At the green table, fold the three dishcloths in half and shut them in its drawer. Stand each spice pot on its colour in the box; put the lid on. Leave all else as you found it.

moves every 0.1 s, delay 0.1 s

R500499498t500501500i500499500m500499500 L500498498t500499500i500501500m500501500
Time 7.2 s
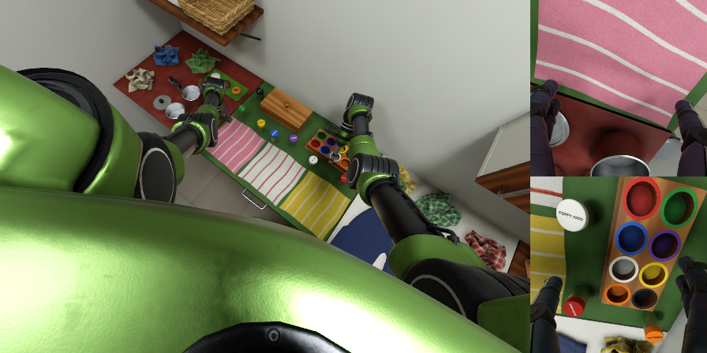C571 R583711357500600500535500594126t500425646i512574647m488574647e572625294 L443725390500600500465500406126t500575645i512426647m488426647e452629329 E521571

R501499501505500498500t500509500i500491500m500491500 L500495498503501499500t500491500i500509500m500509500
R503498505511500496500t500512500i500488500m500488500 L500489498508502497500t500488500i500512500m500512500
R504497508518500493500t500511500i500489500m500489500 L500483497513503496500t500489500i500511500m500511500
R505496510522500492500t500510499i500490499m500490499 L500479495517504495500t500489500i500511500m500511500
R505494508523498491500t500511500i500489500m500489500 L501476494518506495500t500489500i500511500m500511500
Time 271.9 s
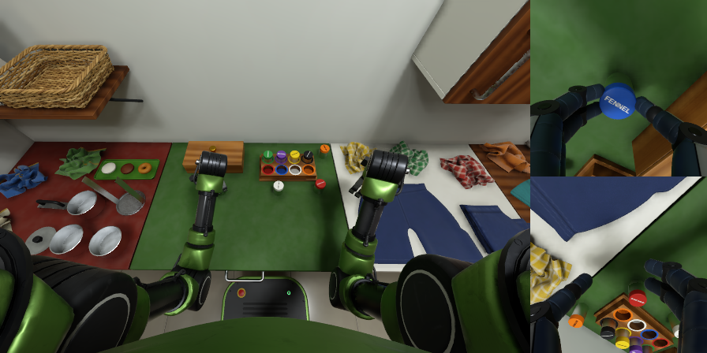C557 R585654339500599510436508424059t500461646i512537647m488537647e559656256 L453676352500600500450500586033t500526645i512476646m488475646e448656259 E500557

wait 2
L499492499
L499485499
L500473500
L501466500
L504462501
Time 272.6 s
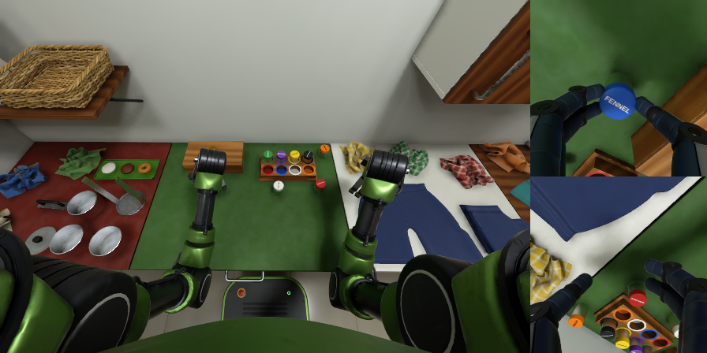C558 R585655337500599510435508424059t500461646i512537647m488537647e558658255 L453675351500600500450500587033t500526645i512476646m488475646e448657259 E500557

L510464502
L520471506500499500500
L531479510
L543488515
L551494517499499500500
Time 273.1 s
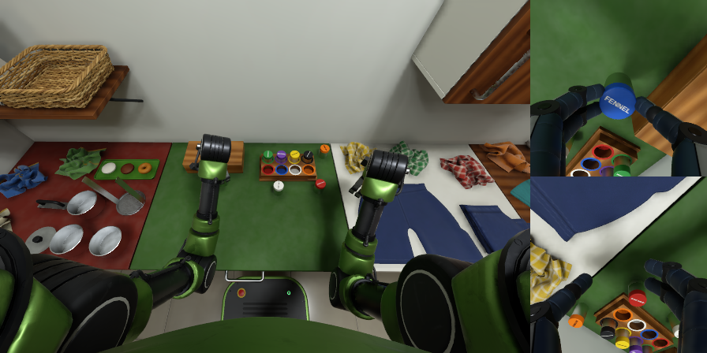C558 R585655337500599510435508424059t500461646i512537647m488537647e558658255 L460662353500600500450500586033t500526645i512476646m488475646e451655268 E500557

L556497519500498500500
L558498519
L558499519
L558499519500499500500
L558499520500498500500
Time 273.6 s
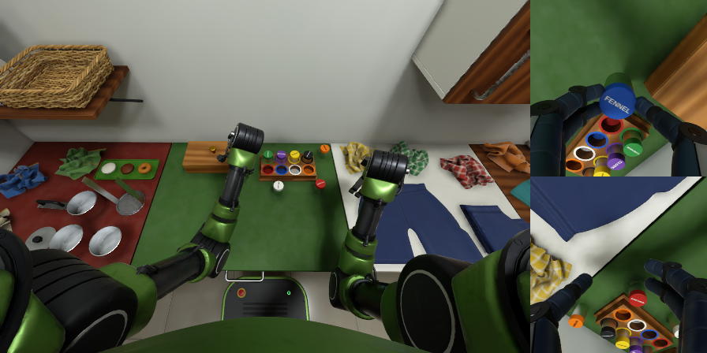C557 R585654339500599510436508424059t500461646i512537647m488537647e558656256 L481659362500600500448500585033t500526645i512476646m488475646e460649278 E500557

L558499520
L559499520
L558499519501499499500
L555499518501499499500
L551501517501498499500
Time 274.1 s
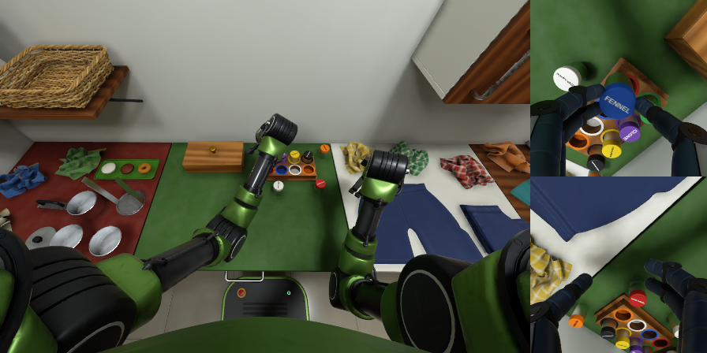C557 R585654339500599510436508424059t500461646i512537647m488537647e558656256 L502659369499600500446500584033t500526645i512476646m488475646e472642288 E500557

L541505513
L530510510
L518512505
L508512502
hold
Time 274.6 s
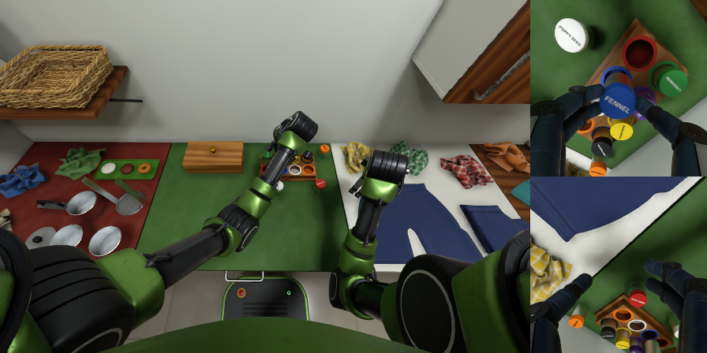C557 R585654339500599510436508424059t500461646i512537647m488537647e558656256 L518662374500600500444500583033t500526645i512476646m488475646e480635293 E500557

hold
L499501499
hold
L499500499
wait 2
L499500498
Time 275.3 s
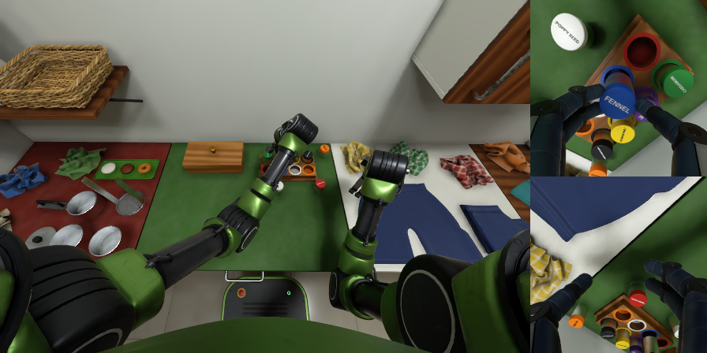C557 R585654339500599510436508424059t500461646i512537647m488537647e558656256 L518664375500600500444500583033t500526645i512476646m488475646e480635293 E500557

L500502498
L500504498
L500506498
L499508499
L499510499
L499511499
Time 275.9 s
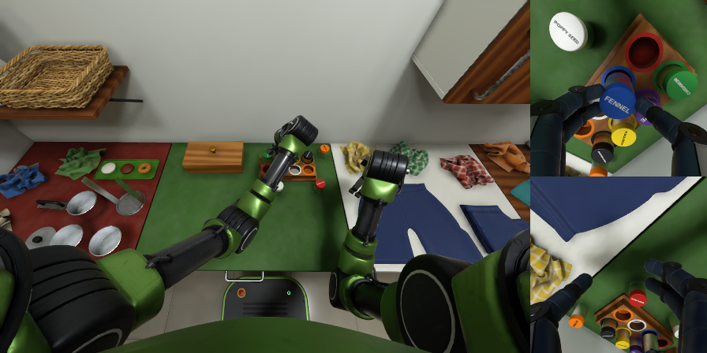C557 R585654339500599510436508424059t500461646i512537647m488537647e558656256 L518666374500600500444500583033t500526645i512476646m488475646e480636292 E500557

L499512499
L499512499
L499511499
L499509499
L499507499
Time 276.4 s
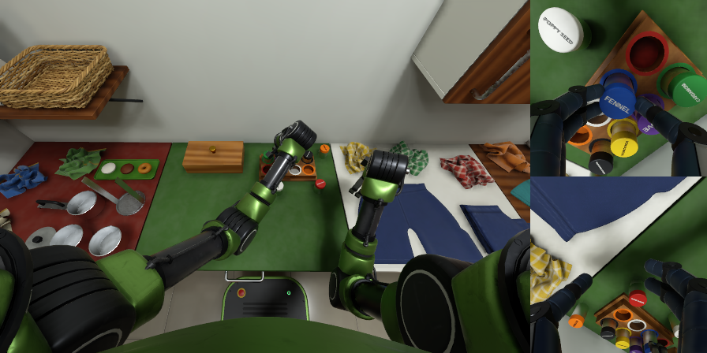C557 R585654339500599510436508424059t500461646i512537647m488537647e558656256 L518671374500600500444500583033t500526645i512476646m488475646e479637291 E500557

hold
L499502499
L499501499
hold
hold
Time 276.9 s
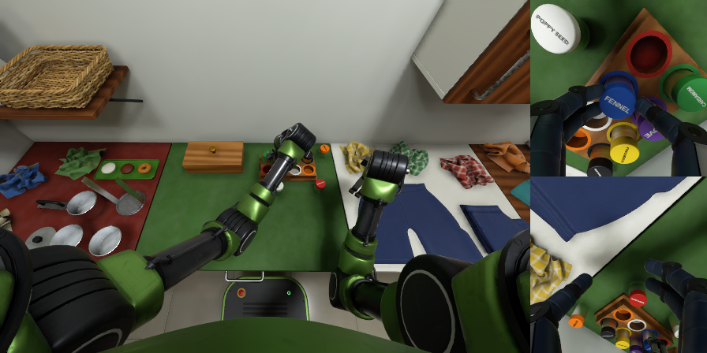C557 R585654339500599510436508424059t500461646i512537647m488537647e558656256 L518673374500600500444500583033t500526645i512476646m488475646e479637291 E500557

hold
Lt500494499i500505499m500505499
Lt500499500i500501500m500501500
Lt500501500i500498500m500498500
Lt500502500i500497500m500497500
Lt500503500i500496500m500496500
Lt500503500
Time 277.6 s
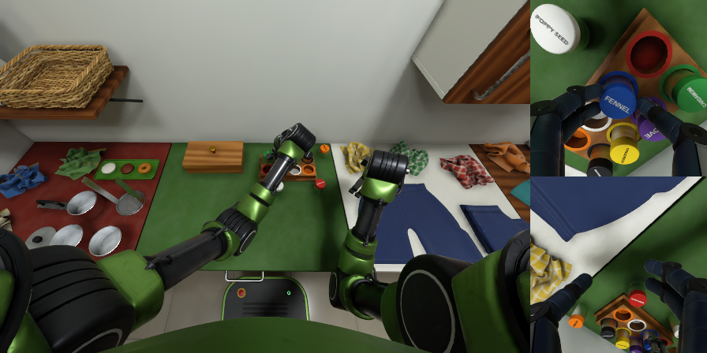C557 R585654339500599510436508424059t500461646i512537647m488537647e558656256 L518673374500600500444500583038t500528645i512474646m488473647e479637291 E500557

Li500497500m500497500
Li500497500
Lt500501500
Lt500501500m500499500
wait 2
Rt500503500i500498500m500498500 L499494499
Rt500508498i500494499m500494499 L499488499
Rt500503499i500497500m500497500 L499479499
R499499500i500499500m500499500 L498473499
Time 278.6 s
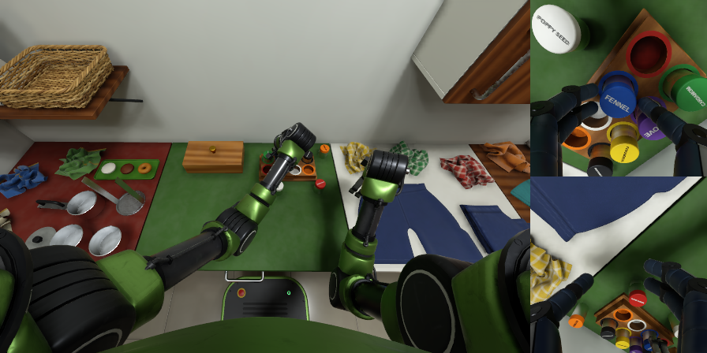C557 R585654339500599510436508424054t500464646i512535646m488535647e558656256 L518672374500600500444500583045t500532645i512469646m488469647e479637291 E500557

R498500503i500502500m500502500 L494471500
R496500509500499500500t500498501i500501500 L487472502500501500500
R494501518499498500500m500501500 L475477505500502500500
R491501528 L464483507500503500500
R489503537498497500500 L452489510500504500500
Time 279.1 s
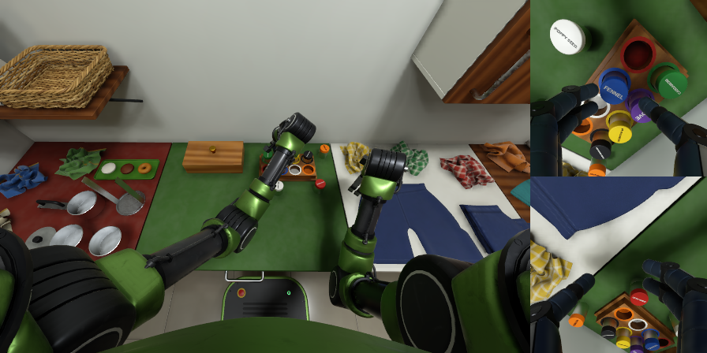C557 R584654341500599510436508423054t500464646i512535646m488535646e558656258 L515662375500600501445500584045t500532645i512469646m488469647e479636293 E500557

R487503543498497500500 L446492512500505500500
R486504546498496499500 L441494512500505500500
R486503547498496499500 L440495512500505500500
R486504547498496499500 L439495512500505500500
R486503547498496500500 L439495512500506500500
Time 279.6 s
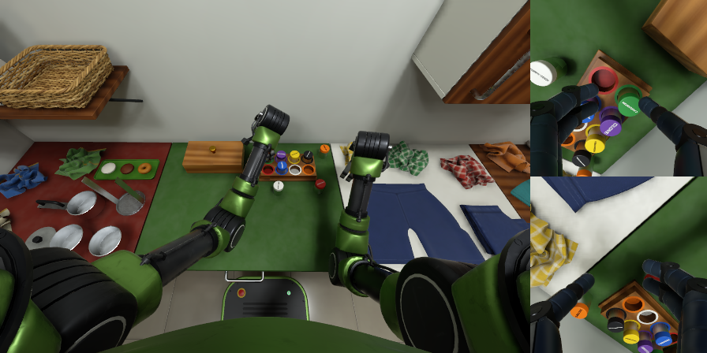C557 R580656357500600507440505420054t500463646i512535646m488535647e559653271 L496659379500600500450500587045t500532645i512469646m488469647e469639293 E500557

R486504547499496500500 L439495513500506501500
R486503548499496500500 L439496513500506501500
R486504547499496500500 L439496513500505500500
R486503547498496500500 L439495512500505500500
R487504547498496500500 L439495512500505500500
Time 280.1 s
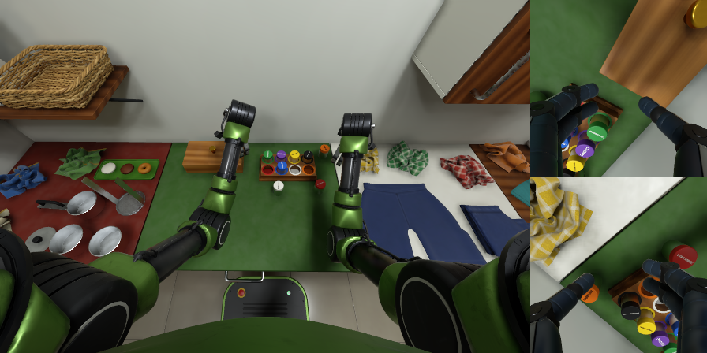C557 R575658376500600504444503417054t500463646i512535646m488535647e559647285 L472658385500600500457500590045t500532645i512469646m488469647e459641294 E500557

R487504547498496500500 L440495512501505500500
R487505544499496500500 L444496512501505500500
R489507540499496500500 L449497510501504500500
R491511531 L460499508500504500500
R494515522 L471501505
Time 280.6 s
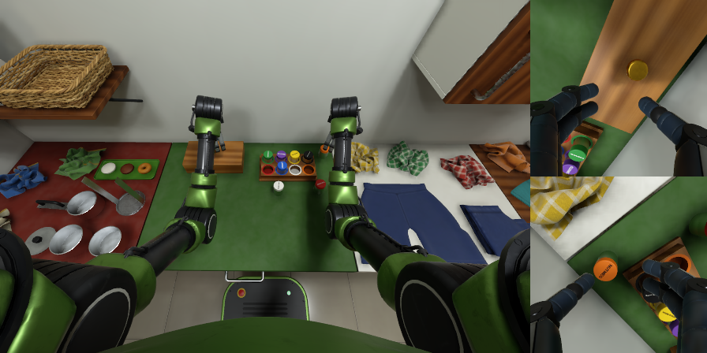C557 R571660392500600500448500414054t500463646i512535646m488535647e558639299 L452656389500600500463500593045t500532645i512469646m488469647e450641297 E500557

R496516512 L483502503
R498515505 L492503501
hold
R500505499
hold
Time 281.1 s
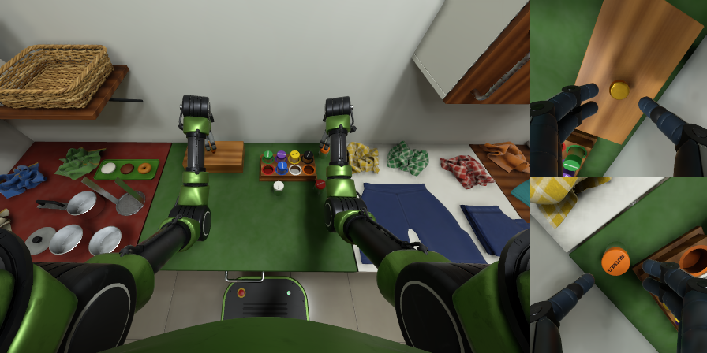C557 R569666400500600500450500413054t500463646i512535646m488535647e557637302 L443657391500600500465500594045t500532645i512469646m488469647e447640297 E500557

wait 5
R500499499
L501499498
hold
hold
L500499499
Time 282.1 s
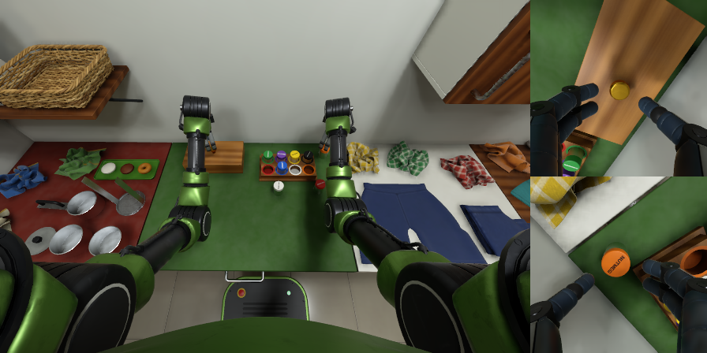C557 R569666400500600500450500414054t500463646i512535646m488535647e557637302 L443657391500600500465500594045t500532645i512469646m488469647e447640297 E500557

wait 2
R500502499
R501506500
R502512500
R502516501
R502519501
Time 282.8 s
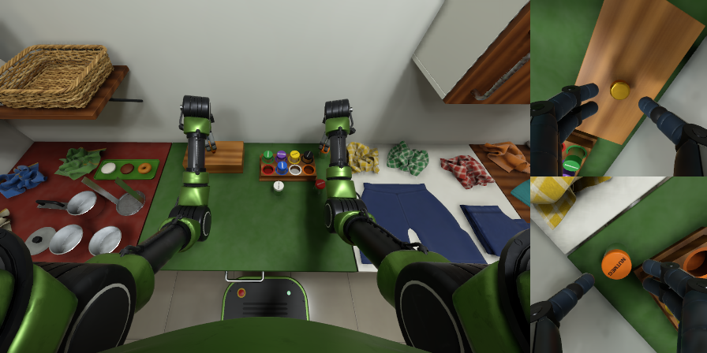C557 R569669400500600500450500414054t500463646i512535646m488535647e558637301 L443657391500600500465500594045t500532645i512469646m488469647e447640297 E500557

R502520501
R502517501
R502514501
hold
hold
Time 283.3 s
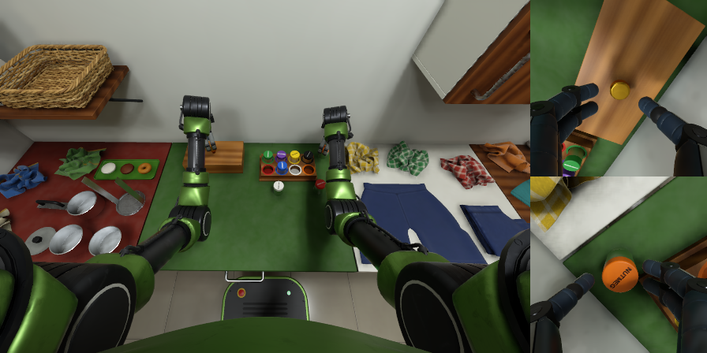C557 R570676401500600500450500414054t500463646i512535646m488535647e558638300 L443657391500600500465500594045t500532645i512469646m488469647e447640297 E500557

R500501499
hold
hold
hold
Rt500505500i500496500m500496500
Ri500495500m500495500
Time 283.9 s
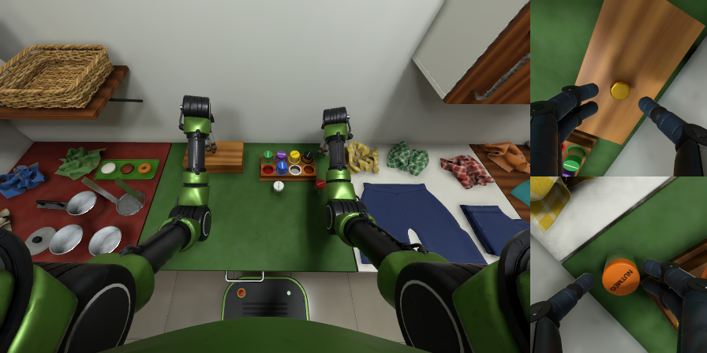C557 R570676401500600500450500414054t500464646i512535646m488535647e558638300 L443657391500600500465500594045t500532645i512469646m488469647e447640297 E500557

Rt500505499m500495500
Rt500506500i500495500m500495500
Rt500505500i500495500m500495500
Rt500505500i500495500m500495500
Rt500505500i500495500m500495500
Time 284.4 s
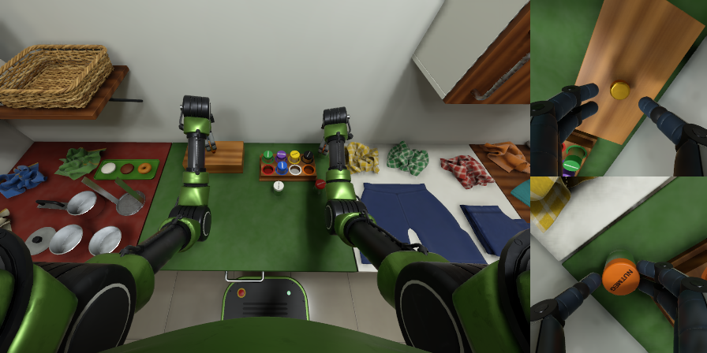C557 R570676401500600500450500414038t500472646i512528646m488528647e558638300 L443657391500600500465500594045t500532645i512469646m488469647e447640297 E500557

Rt500505500i500495500m500495500
Rt500503499i500499499m500498499
Rt500507497i500495498m500495498
Rt500512495i500491497m500491497
Rt500513496i500490498m500490498
hold
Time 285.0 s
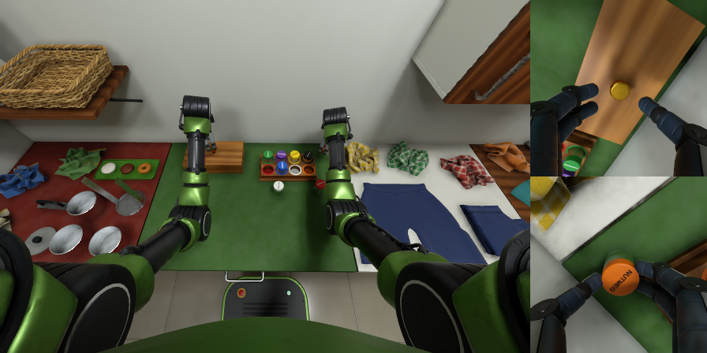C557 R570676401500600500450500414034t500475645i512526646m488526646e558638300 L443657391500600500465500594045t500532645i512469646m488469647e447640297 E500557

Rt500511497
Ri500490497m500489497
hold
hold
R500492499
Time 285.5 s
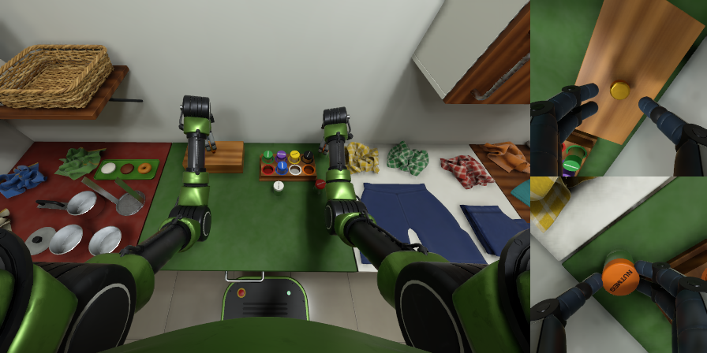C557 R570676401500600500450500414033t500475645i512525646m488525647e558638300 L443657391500600500465500594045t500532645i512469646m488469647e447640297 E500557

R500484499
R500473499
R500464499
R500458499
R499457498
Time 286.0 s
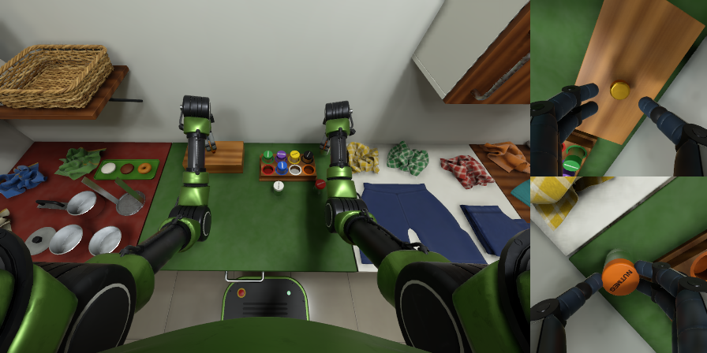C557 R570669401500600500450500413033t500475645i512525646m488525646e558637301 L443657391500600500465500594045t500532645i512469646m488469647e447640297 E500557

R494461492
R488467484500502500500
R479478473500504500500
R471487463499505500500
R465494456499506500500
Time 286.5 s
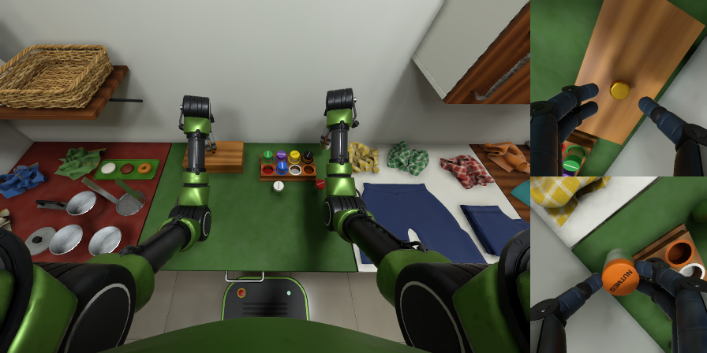C557 R566656396500600501448500415033t500475645i512525646m488525646e557636303 L443657391500600500465500594045t500532645i512469646m488469647e446640297 E500557

R462497452499507500500
R464500453500507500500
R467503457500507500500
R473507465
R480512475499504500500
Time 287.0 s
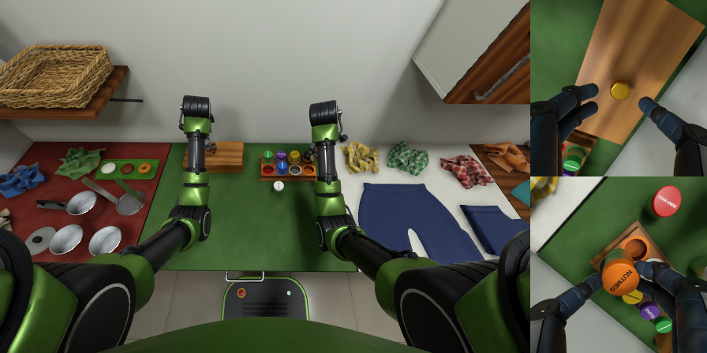C557 R552655379500600501441501420033t500475645i512525646m488525646e551644292 L443657391500600500465500594045t500532645i512469646m488469647e447640297 E500557

R488517485
R494520492
R498519497
R500516498
R500510498
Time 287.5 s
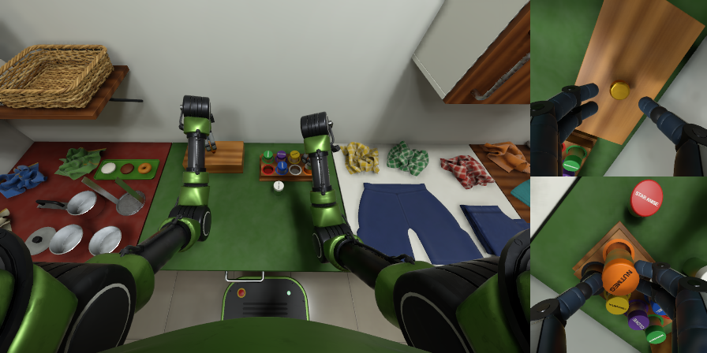C557 R548662374500600500438500421033t500475645i512525646m488525646e549647285 L443657391500600500465500594045t500532645i512469646m488469647e447640297 E500557

R500505499
hold
hold
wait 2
R501500499
R502502498
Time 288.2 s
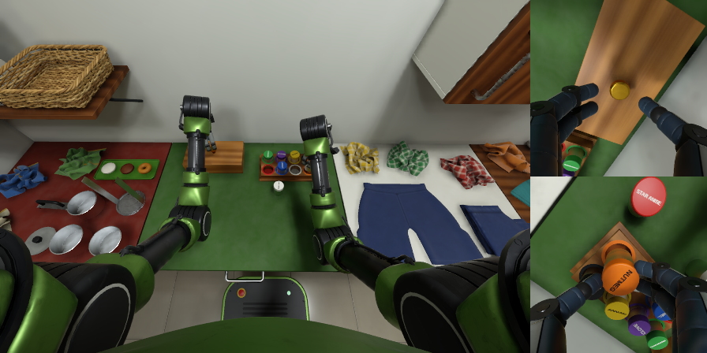C557 R548664374500600500438500421033t500475645i512525646m488525646e549648284 L443657391500600500465500594045t500532645i512469646m488469647e447640297 E500557

R503504498
R502506498
R501508499
R500510499
R500512499
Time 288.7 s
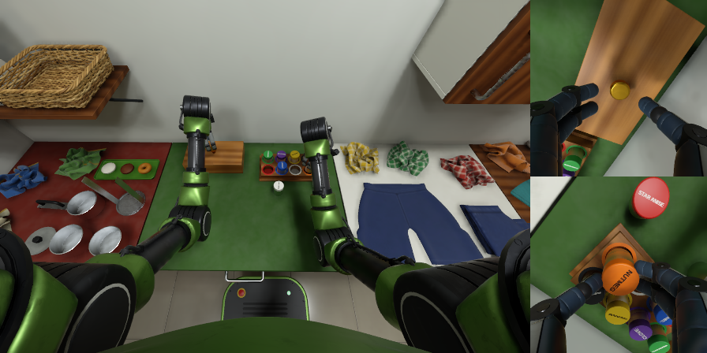C557 R549666374500600500438500421033t500475645i512525646m488525646e550648283 L443657391500600500465500594045t500532645i512469646m488469647e447640297 E500557

R500513499
R500512499
R500511499
R500509499
R500507499
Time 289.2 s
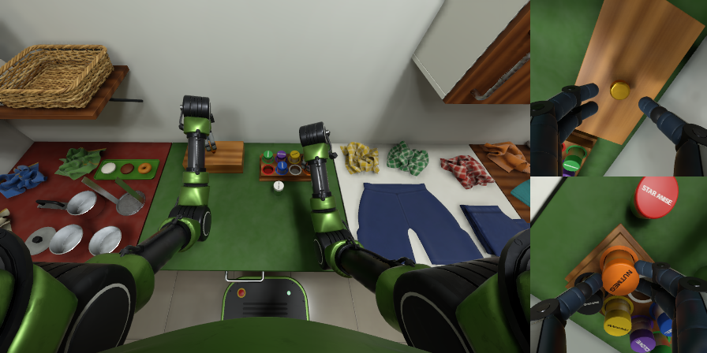C557 R549672374500600500439500421033t500475645i512525646m488525646e550649281 L443657391500600500465500594045t500532645i512469646m488469647e447640297 E500557

R500504499
R500502499
R500501499
hold
hold
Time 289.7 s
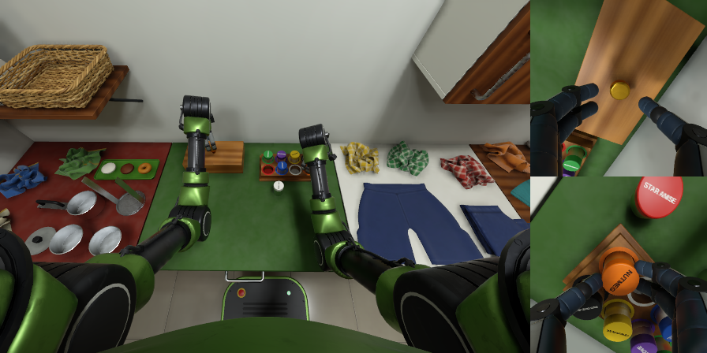C557 R549673374500600500438500421033t500475645i512525646m488525646e550649281 L443657391500600500465500594045t500532645i512469646m488469647e447640298 E500557

hold
Rt500508498i500492498m500492497
Rt500503499i500497499m500497499
Rt500499500i500501500m500501500
Rt500498500i500502500m500502500
Rt500497500i500503500m500504500
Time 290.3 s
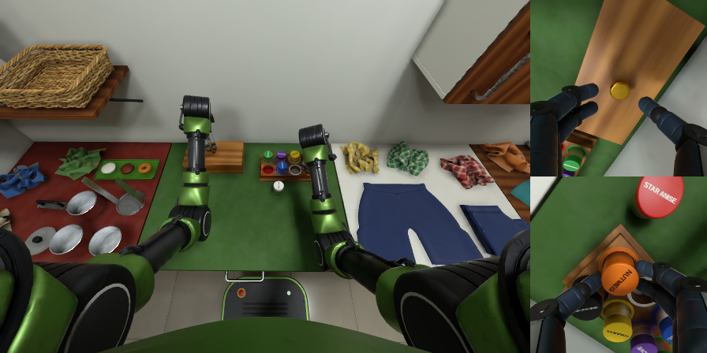C557 R549673374500600500438500421036t500474645i512526646m488526646e550649280 L443657391500600500465500594045t500532645i512469646m488469647e447640298 E500557

Rt500496500i500504500m500504500
Rt500496500i500504500m500504500
Rt500497500
Rt500498500
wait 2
R500494499
R500488499
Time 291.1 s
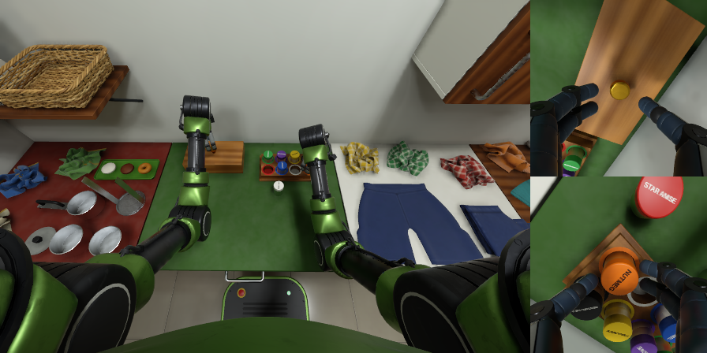C557 R549673374500600500438500421046t500468645i512531646m488531646e550649281 L443657391500600500465500594045t500532645i512469646m488469647e447640298 E500557

R500479499
R501473498
R503473493500499500500
R506476486
R510484475500497500500
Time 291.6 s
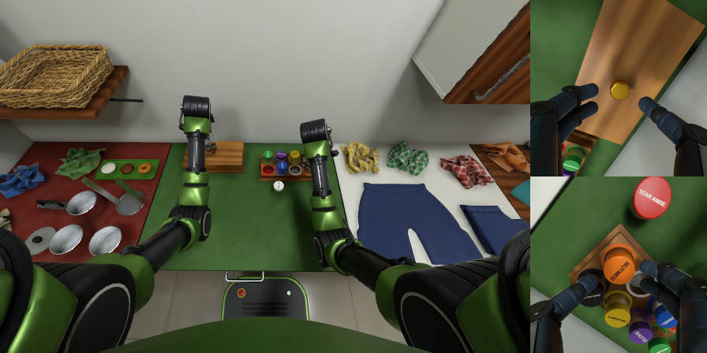C557 R549666374500600500439500421046t500468645i512531646m488531646e550648283 L443657391500600500465500594045t500532645i512469646m488469647e447640298 E500557

R513491466500497500500
R516496460500496500500
R517499458500496500500
R516503461500496500500
R513506468500496500500
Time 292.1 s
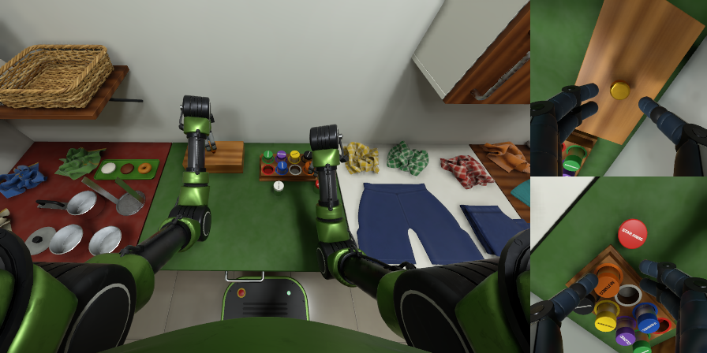C557 R554662362500600500442500419046t500468645i512531646m488531646e552652274 L443657391500600500465500594045t500532645i512469646m488469647e447640298 E500557

R509509478
R505510486
R502508493
hold
hold
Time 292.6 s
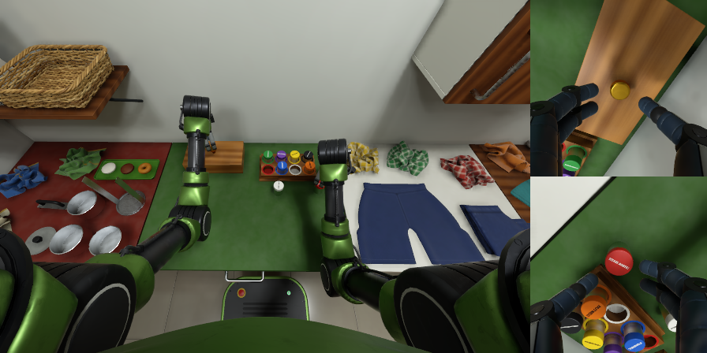C557 R557666353500600500445500417046t500468645i512531646m488531646e554655265 L443657392500600500465500594045t500532645i512469646m488469647e447640298 E500557

hold
R500500499
hold
R500500499t500496500i500504500m500504500
R500503499
R500506499
R501512499
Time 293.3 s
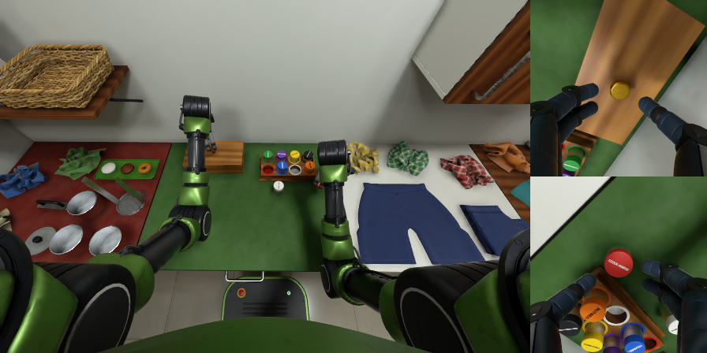C557 R558666353500600500445500417051t500465645i512534646m488534646e554655264 L443657392500600500465500594045t500532645i512469646m488469647e447640298 E500557

R501516499
R501519500
R501520500
R501518500
R501514499
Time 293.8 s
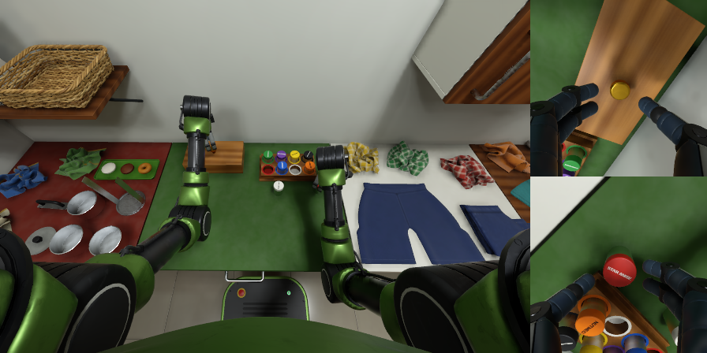C557 R558673354500600500445500417054t500464645i512535646m488535646e554655262 L443657392500600500465500594045t500532645i512469646m488469647e447640298 E500557

R500508499
R500504499
hold
hold
hold
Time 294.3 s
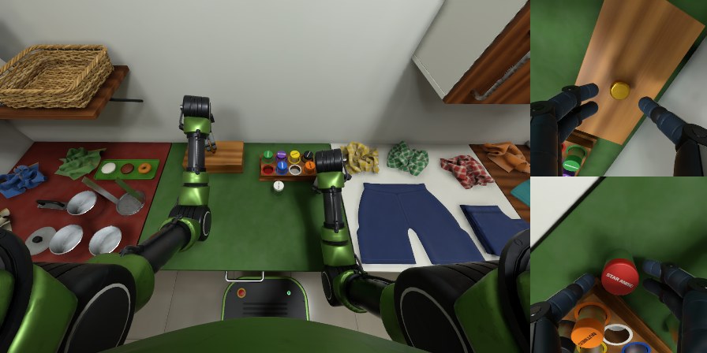C557 R558676353500600500445500417054t500464645i512535646m488535646e554656260 L443657392500600500465500594045t500532645i512469646m488469647e447640298 E500557

Rt500504500i500496500m500496500
Ri500495500m500495500
Rt500504500
Rt500504500i500495500m500495500
Rt500504500i500495500m500495500
Rt500504500m500495500
